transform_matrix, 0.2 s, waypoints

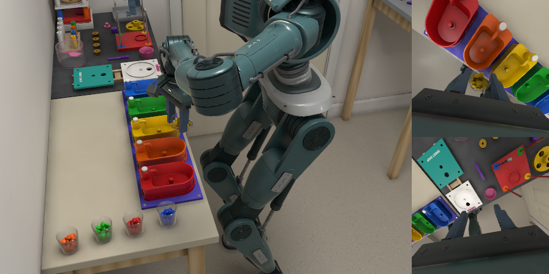R 354 -378 209, 0 0 -100, -30 -95 0, 60. L 315 140 103, 6 3 -100, 41 -91 0, 44. Base. Camera 456 1056 801, -18 -76 -63, -97 23 0
right matrix: 0.954 -0.299 0.001 0.354 -0.299 -0.954 -0.003 -0.378 0.002 0.003 -1.000 0.209; gripper: 0.060
left matrix: 0.911 0.409 0.058 0.315 0.408 -0.912 0.026 0.140 0.064 0.000 -0.998 0.103; gripper: 0.044
base: 0.000 0.000 0.000

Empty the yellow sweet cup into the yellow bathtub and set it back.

right matrix: 0.954 -0.299 0.000 0.354 -0.299 -0.954 -0.002 -0.378 0.001 0.002 -1.000 0.209
left matrix: 0.870 0.487 0.074 0.315 0.486 -0.873 0.036 0.091 0.082 0.004 -0.997 0.102; gripper: 0.041
